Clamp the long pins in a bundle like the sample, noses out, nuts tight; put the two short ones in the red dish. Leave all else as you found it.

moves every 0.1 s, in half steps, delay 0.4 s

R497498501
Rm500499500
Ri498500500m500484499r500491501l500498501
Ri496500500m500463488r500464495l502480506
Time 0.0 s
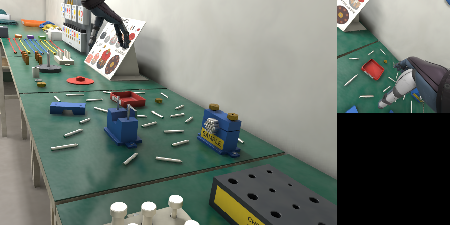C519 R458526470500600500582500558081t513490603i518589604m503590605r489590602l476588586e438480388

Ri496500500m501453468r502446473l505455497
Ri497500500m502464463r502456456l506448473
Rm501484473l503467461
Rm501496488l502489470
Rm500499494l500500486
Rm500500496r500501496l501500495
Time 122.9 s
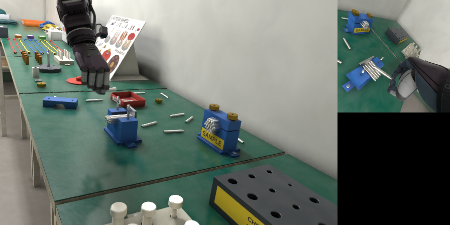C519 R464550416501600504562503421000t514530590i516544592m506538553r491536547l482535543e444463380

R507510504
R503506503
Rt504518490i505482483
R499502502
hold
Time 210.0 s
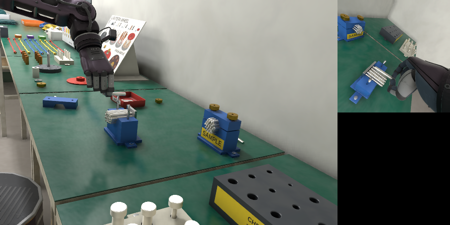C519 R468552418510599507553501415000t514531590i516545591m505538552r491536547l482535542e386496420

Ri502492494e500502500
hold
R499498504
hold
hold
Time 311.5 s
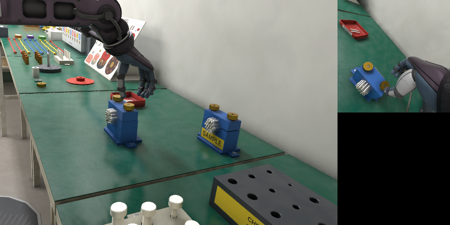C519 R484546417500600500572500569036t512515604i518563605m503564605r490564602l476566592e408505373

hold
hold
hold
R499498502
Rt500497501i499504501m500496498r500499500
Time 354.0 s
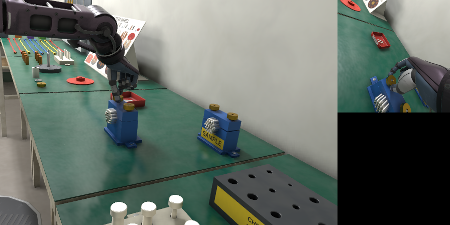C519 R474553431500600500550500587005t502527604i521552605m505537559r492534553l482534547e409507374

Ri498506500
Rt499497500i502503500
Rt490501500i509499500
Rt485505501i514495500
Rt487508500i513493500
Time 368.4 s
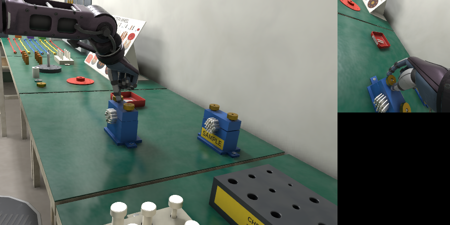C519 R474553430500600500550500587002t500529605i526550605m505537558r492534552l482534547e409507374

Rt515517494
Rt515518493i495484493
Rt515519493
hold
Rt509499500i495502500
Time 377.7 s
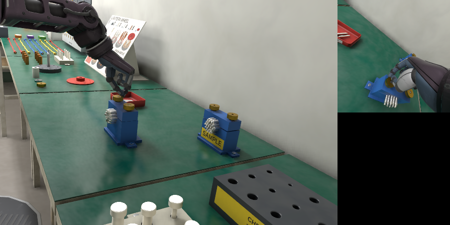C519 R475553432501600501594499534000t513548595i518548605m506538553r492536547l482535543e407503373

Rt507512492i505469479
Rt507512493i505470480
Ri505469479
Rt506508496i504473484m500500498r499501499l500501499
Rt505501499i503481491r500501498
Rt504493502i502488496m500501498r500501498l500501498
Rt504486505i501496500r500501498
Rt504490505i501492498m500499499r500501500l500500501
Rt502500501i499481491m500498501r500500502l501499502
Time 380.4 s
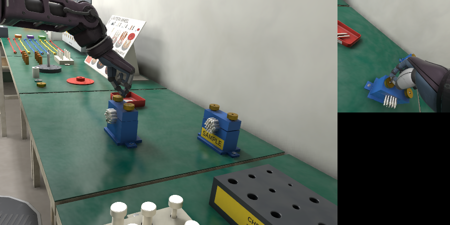C519 R475552431501600501594498534000t515547598i519551606m505538552r492537547l482535543e407503373

Rt501495503i501485495
Rt500493503i500486495
Rt500492504i500488496
Rt500491504i501489496
Rt501493504i502487496
Rt501494503i502486495
R497498501500500500500
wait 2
Rt501494503i502492497m500500501
R497498501500500500500i501492498m500500502r500499501l500499501
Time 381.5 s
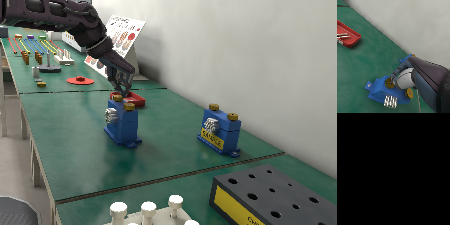C519 R475552432501600501594499534000t513547598i513552606m505538552r492537547l482535543e407503373

Rm500500503r500499502l500499502
hold
Rt501500500i501492497
Rt501502500i502491497
R499498502t501503499i502490496m500500499r500500499l501501499
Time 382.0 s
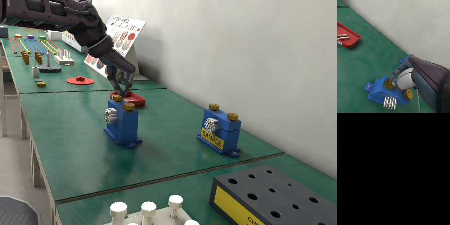C519 R475551432502600502594498534000t513541601i514549605m505538553r492536547l482535543e407503373

Ri502491496m500500498
Rl500501499
Rt501502499i501492497r499501499
R497500501t501501499i501493497
Rt500493501i500501500m500500502r500500501l500500501
Rt500481502i499512501m500499506r500499503l501498504
Rt499476502i498518501m500498506r500499505l501498506
Rt499477502i498518501m500499506r500499503l500499503
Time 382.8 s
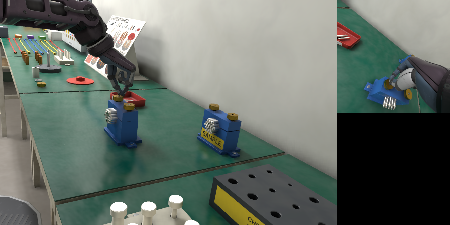C519 R475551432501600502594498534000t513539601i514547605m505538553r491536548l482535543e407503373

Rt499481501i499509500m500500504r500500502
Rt500492501r500500502l500500501
Rt500500501l501499502
R497498501t500504501i500499500
R495496496497500501500r500500501
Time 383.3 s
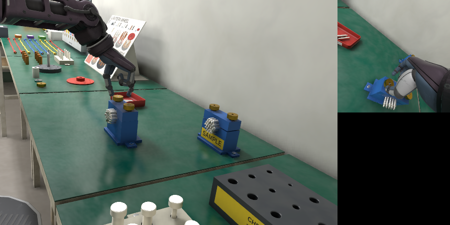C519 R475551432501600502594498534022t512515604i513564606m505536560r491535552l482533548e407503373

R496492486497496503500t500503500
R508488471497480503500i500499500r500499501
R521488456497462501500
R530490449500446500500
R530498449500442500500
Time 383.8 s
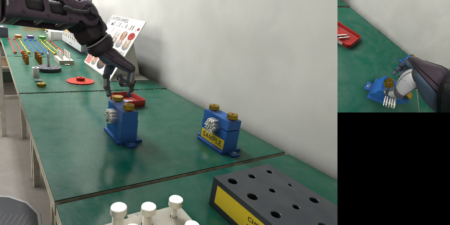C519 R475551431501600501594499535024t512514605i513564606m505536562r491535554l482533550e407503373

R528506455500446500500r500500501
R520514467501460498500
R510520482501476498500
R503520492
hold
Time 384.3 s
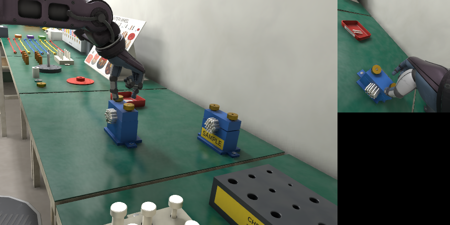C519 R481549419499600500575501566023t512515604i513564606m505536562r492534555l482532550e406504372

R499504502
hold
hold
Rt500502500i500497500
Rt500505500i500494500
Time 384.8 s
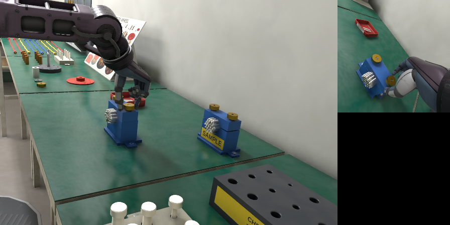C519 R483553416500600500564500577022t512515604i513564606m505536562r492534556l482532550e408508373

Ri500494500
Rt500505500i500494500
Rt500504500i500493500
R497498501t500504500i500494500
Rt500502500i500496499
R497498501t501509498i502490497m500500499r500500498l500501499
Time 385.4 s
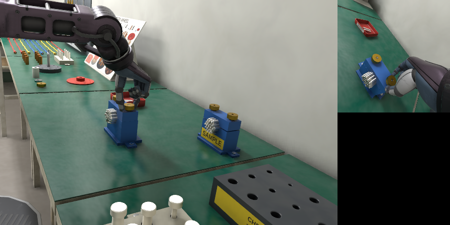C519 R483553416500600500564500577016t512519605i513558606m505536562r492534556l482532550e408508373

Rt502516495i503483494m500500497l500500498
Rt502518494i503481493r500500497
Rt502519494i503480493m500500497l501500498
Rm500500497r500500498l501501498
Rr500500498
Rm500500497r500500498l500500498
hold
Rt502514496i500484495m500500497r500500498l500500498
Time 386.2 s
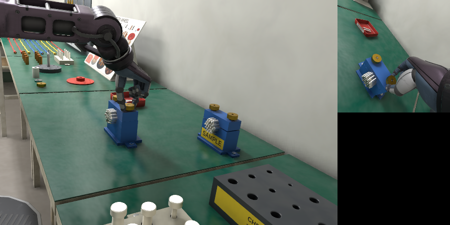C519 R483553416500600500564500577011t512522604i514555606m505537559r492534553l482533547e408508373

Rt502509498i499489497r500500498
Rt502508498i500490497m500501498r500501498
Rl500501499
Rr500501499
Rt501509498
Rt501510498r500501499l500501499
Ri502489497
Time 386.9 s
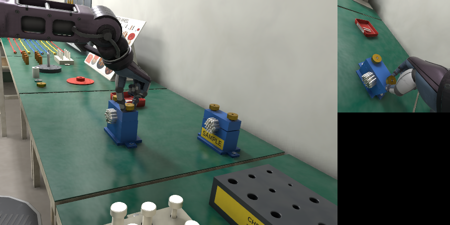C519 R483553416500600500564500577012t513522604i512555606m506537553r492535549l482534544e408508373

Ri502488497
Rt501511498
Ri501487496
Rt501511497
Rt501515496i502486496m500500501r500500501
Rt500499500i501501500m500500502l500500501
Rt499495500i501505500r500499502l500499502
Rt495496500i505504500m500500502r500499502
Rt489500500i510500500m500500502
Rt486505500i513495500r500500502l501500501
Rt488507500i511493500m500500502
Rt498509500i504491499l500500501
Rt508514499i495486497r500500501l500500501
Rt514518497i490482494m500500501
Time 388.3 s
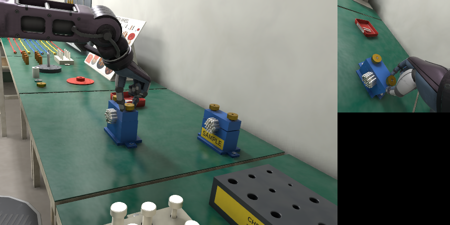C519 R483553416500600500564500577017t508518605i518559606m506537556r492535550l482534545e408508373

Rt516511498i492486495
Rt515511498l500500501
Rt515512497i493487494r500500501
Rt514514496i492486493
Rt514515495
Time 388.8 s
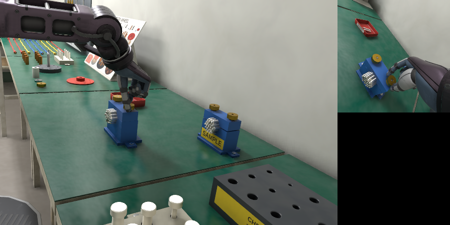C519 R483553416500600500564500577003t500528605i526549605m506537558r492535552l482534546e408508373

Rt513517494i492485493
Rt512518493
Rt511519493m500500501
Rt508521493
Rt500499499i499501500
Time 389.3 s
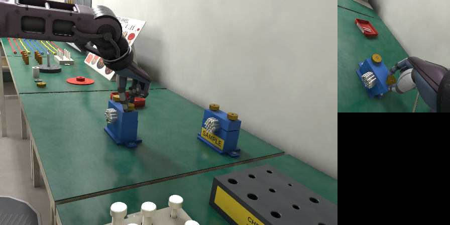C519 R483553416500600500564500577008t506524605i523551606m505537558r492535553l482534547e408508373

Rt498496500i499504500
Rt498494500i499505500
Rt495496500i501504500
Rt490499500i508501500
Rt485504500i513496500
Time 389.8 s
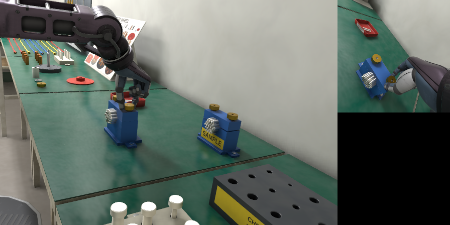C519 R483553416500600500564500577011t517522605i513555606m506537559r492535553l482534547e408508373

Rt485507500i514493500
Rt492509500i507492500
Rt503513499i498488498
Rt512517498i491483495
Rt514517496i491482493
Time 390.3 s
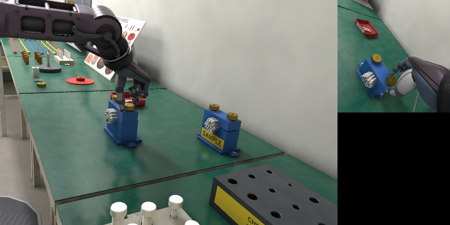C519 R483553416500600500564500577017t506518605i520559606m506537559r492535553l482534547e408508373

Rt516511499i493486495
Rt515511498i492486494
Rt515512497i491487493
Rt515513496
Rt516515495i493485493
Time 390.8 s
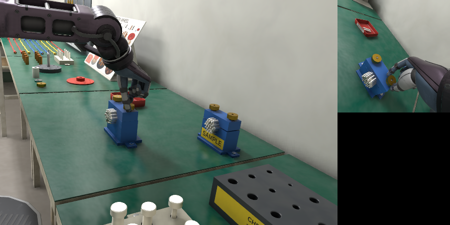C519 R483553416500600500564500577002t501528605i526549606m506537559r492535553l482534547e408508373

Rt516516494
Rt516517494i494484493
hold
Ri498483493
Rt511495501i499503500
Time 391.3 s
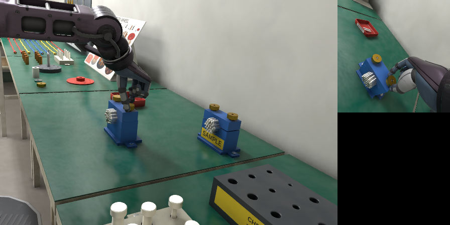C519 R483553416500600500564500577006t502526604i522551606m506537559r492535553l482534547e408508373

Rt510493501i499506501
Rt508493501i499506500
Rt497497500i505503500
Rt488502500i511498500
Rt485506500i514494500
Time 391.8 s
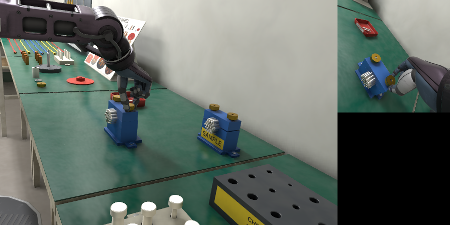C519 R483553416500600501564500577010t505524604i514554606m506537559r492535553l482534547e408508373

Rt489508500i510492500
Rt498511500i502490499
Rt509515498i494485496
Rt514518497i490482493
Rt516511498i492486494
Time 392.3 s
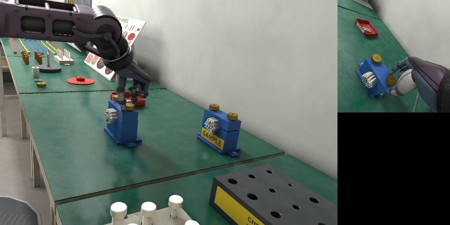C519 R483553416500600500564500577015t503519605i523557606m506537559r492535553l482534547e408508373

hold
Rt515512497i494486494
Rt515514496i493486493
Rt515515495i493485493
Rt516516495
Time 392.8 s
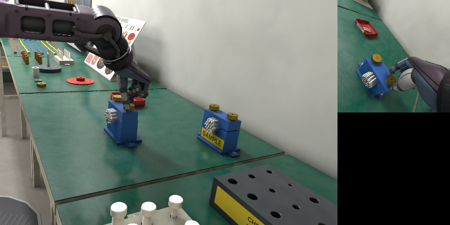C519 R483553416500600500564500577004t501527605i524550606m506537559r492535553l482534547e408508373

Rt516517494i496483493
Ri496483493
hold
Rt512515496i498485495
Rt510505499i499493498
Rt510495501i498504500
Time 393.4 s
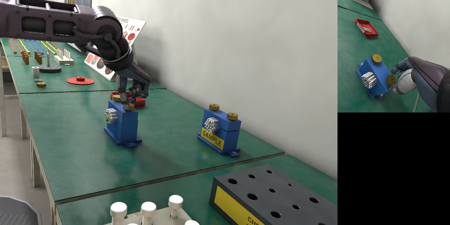C519 R483553416500600500564500577007t502525604i520552606m506537559r492535553l482534547e408508373

Rt510493501i497506500
hold
Rt502497500i500502500
R499500502t499498500
Rt499499500
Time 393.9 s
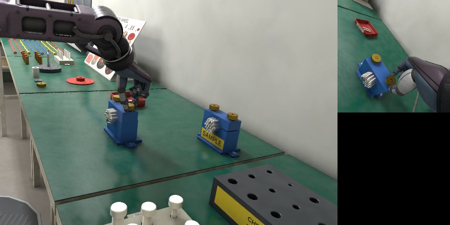C519 R483553416500600500564500577011t506522604i513555606m506537559r492535553l482534547e408508373

Rt500501500m500500501l500500501
Rt500501500i500501499m500500502r500500502
Rt499501500l500500501
Rt499507500i500492500m500499502r500499502l501499502
Rt499509500
Rt501513497i502487497m500499500r500499500
Rt503527489i505474488m500500498r500500498l500500498
Rt506541477i508462475m500500497
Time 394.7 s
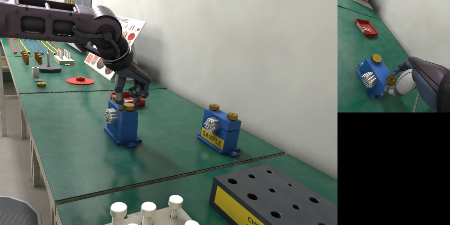C519 R483553416500600500564500577018t513518605i513560605m506537561r492535554l482534548e408508373

Rt506542475i508461474r500500497
R497498501498502499500t507543475i509460474m500500497l500500498
R499496502498516499500t508542475r500500498
R499496504498532499500t508541476m500500497r500500498l501501498
R499498502500546500500r500500498
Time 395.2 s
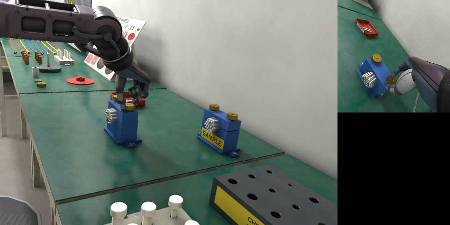C519 R483554416500600500564500577010t511523604i513554605m506537560r492534553l482533548e408508373

R499498502501556498500e488478492
R500496500501560498500t512541476m500500498r500500498l500500498
R502496501501560498500
R503496499500556500500t516541476m500500498r499501498
R503496497498546499500
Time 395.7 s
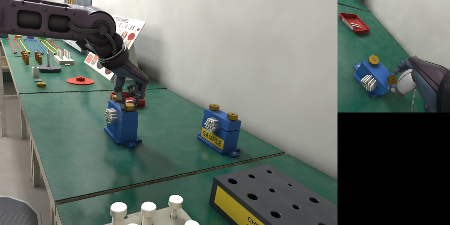C519 R482554416499600500580501560008t507525604i514555605m506537556r492534550l483534545e406507372

R504496495498528499500t519541475m500501499l500501499
hold
hold
Rt519541474m500501499r500501499
hold
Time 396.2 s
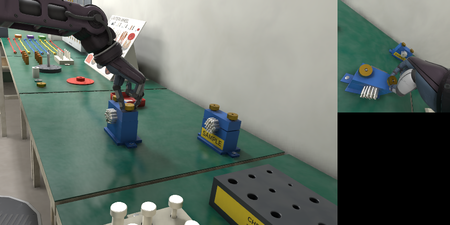C519 R483554416500600500598500520007t504525603i515554605m506537554r491534548l482534543e405503372

hold
Rt512524491i502477490
Rt499500500i500499500m500499501r500499500
Rt500498500i500502500
Rt500497499i500504500
Rt503488500i500511500m500500502r500500502l500499501
Rt506476500i499525500m500500505r500499505l500499503
Rt506481501i498520500m500499506r500499504l501498504
Rt505490501i498509500m500499506l500499504
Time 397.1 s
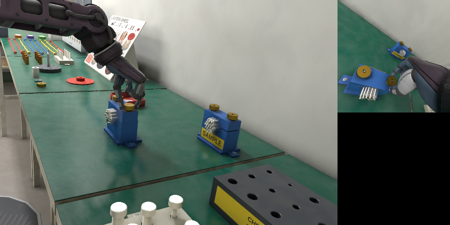C519 R483553416500600500598500518012t504522603i515556605m506537553r492534547l482535543e406503372

Ri499499500r500500502
Rt502501500m500500503l500500503
Rr500500502l500500501
Rr500500502l500500501
R497498501l500500501
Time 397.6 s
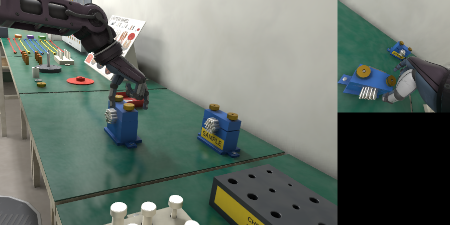C519 R483553416500600500598500517043t511502604i513578606m506536560r492533552l482533547e406503372

Rr500500502
R497490501
R497480501
R488462504
R470440507
R444428511
R416430512
R407440513
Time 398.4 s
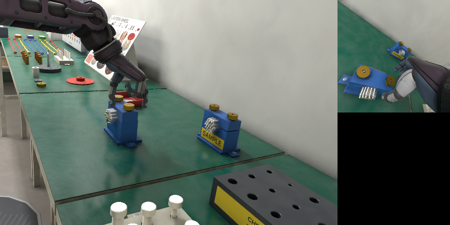C519 R483552416500600500598500517041t512503604i513576606m506536562r492533555l482533550e405502372

R416452512
R437466511
R460478507
R477488505
R488494504
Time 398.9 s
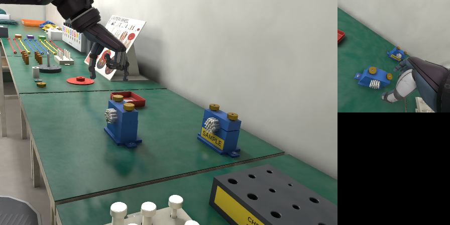C519 R468536418501600500598499517041t512503604i513576606m506536562r492533556l482533550e397499366

R494496504
R497498503e496492499
hold
hold
hold
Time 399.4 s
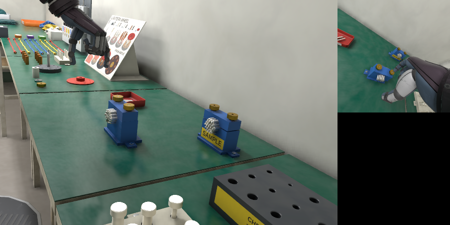C519 R458531419500600500598500517041t512503604i513576606m506536562r492533556l482533550e392498364

hold
hold
hold
hold
R499500502
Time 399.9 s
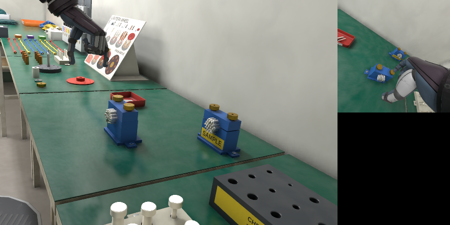C519 R458531419500600500598500517041t512503604i513576606m506536562r492533556l482533550e392497364

hold
hold
hold
hold
hold
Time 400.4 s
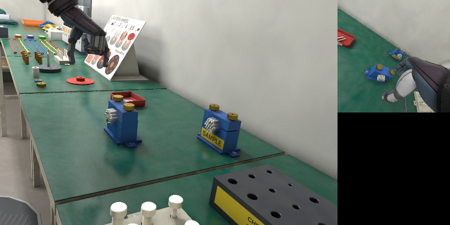C519 R458531419500600500598500517041t512503604i513576606m506536562r492533556l482533550e392497364

done
